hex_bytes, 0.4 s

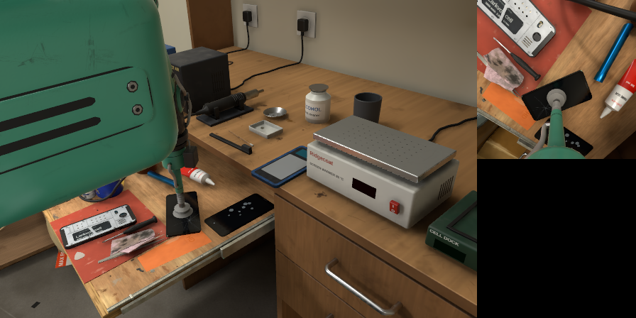R -160 526 681, -1 100 0, 18 0 98, 0. Camera 527, -3 50 86, 100 7 0

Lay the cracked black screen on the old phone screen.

8038238198097FD800000
